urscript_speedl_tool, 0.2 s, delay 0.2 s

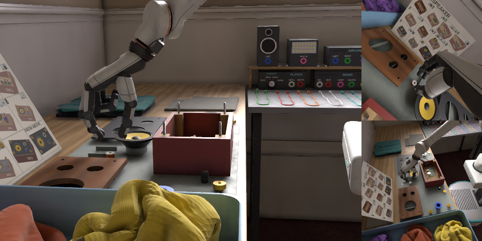R -172 260 1018, 0 100 0, -100 0 -6, 32, tips 22 40 177, 34 93 179, 9 93 178, -14 57 94, -30 56 85. Base. Camera 347, 0 23 97, 100 2 0

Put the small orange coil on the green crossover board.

speedl(in_tool([0.002, 0.011, 0.016, 0.01, -0.01, -0.25]), a=5)
rq_move(194)
set_thumb([0.000, 0.000, 0.000])
set_index([0.000, 0.000, 0.000])
set_middle([0.000, 0.000, 0.000])
set_ring([0.000, 0.000, 0.000])
set_little([0.000, 0.000, 0.000])
set_base([0.000, 0.000, 0.00])
